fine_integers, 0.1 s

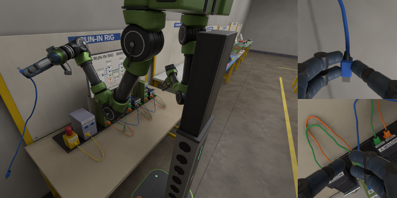R 346 -447 243, 41 8 -91, 41 88 26, 6, tips 0 -12 146, 12 11 146, -12 11 147. L 416 493 633, 17 91 -37, -90 29 32, 10, tips 0 13 144, 12 -14 146, -12 -14 146. Base. Camera -254 650 843, 50 -71 -50, -80 -59 5
34609,-44706,24337,6527,26573,2494,554,0,-1181,14564,1151,1074,14632,-1152,1093,14655,41558,49312,63343,-10603,18508,11028,1003,0,1286,14441,1152,-1431,14622,-1151,-1422,14619,0,0,0

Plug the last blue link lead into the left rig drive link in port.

34551,-44709,24350,6527,26563,2508,578,0,-1175,14567,1151,1064,14707,-1151,1059,14592,41379,49237,68489,-10824,18860,13026,0,0,-73,13883,1151,-87,14077,-1151,-246,14196,3,-4,-1
